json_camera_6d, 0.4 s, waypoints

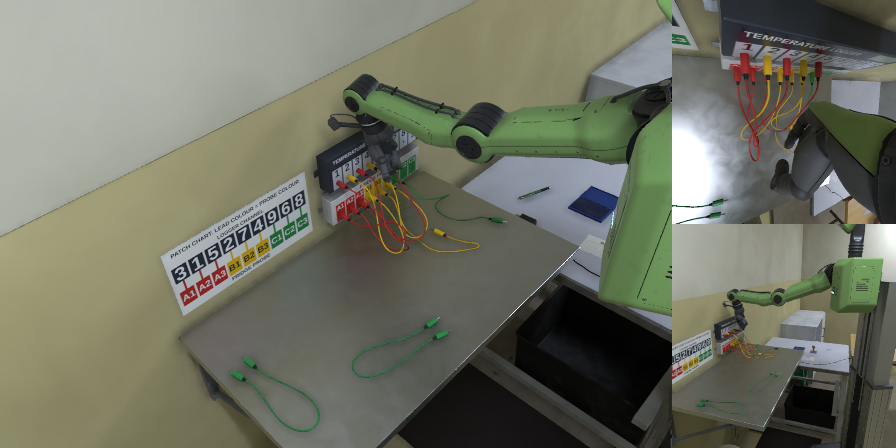R 126 -94 1324, 33 95 -2, 19 -5 98, 9, tips 18 30 106, 18 64 108, 7 44 74, -10 40 66. Base. Camera 1030, -8 -76 -65
{"arm": {"position": [0.126, -0.094, 1.324], "rotation": [-0.927, 0.323, 0.190, 0.186, -0.046, 0.982], "gripper": 0.009, "thumb": [0.018, 0.030, 0.106], "index": [0.018, 0.064, 0.108], "middle": [0.007, 0.044, 0.074], "ring": [-0.010, 0.040, 0.066]}, "base": [0.000, 0.000, 0.000]}

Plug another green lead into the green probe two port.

{"arm": {"position": [0.131, -0.049, 1.302], "rotation": [-0.806, 0.569, -0.163, -0.079, 0.170, 0.982], "gripper": 0.010, "thumb": [0.018, 0.029, 0.106], "index": [0.017, 0.064, 0.108], "middle": [0.007, 0.044, 0.073], "ring": [-0.010, 0.040, 0.066]}, "base": [0.000, 0.000, 0.001]}
